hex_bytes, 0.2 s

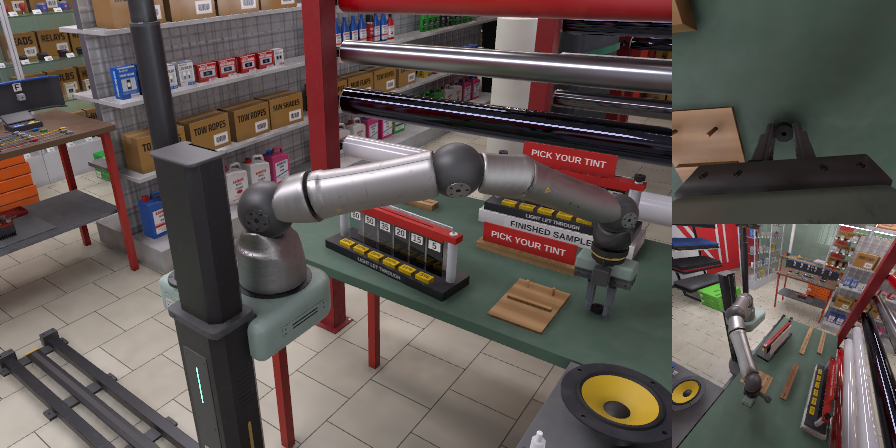R 540 698 1001, 0 100 0, 79 0 -62, 24. Base. Camera 715, -2 43 90, 100 4 0

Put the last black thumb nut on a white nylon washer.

7AC6F66E08017FD6A0FF3800800800
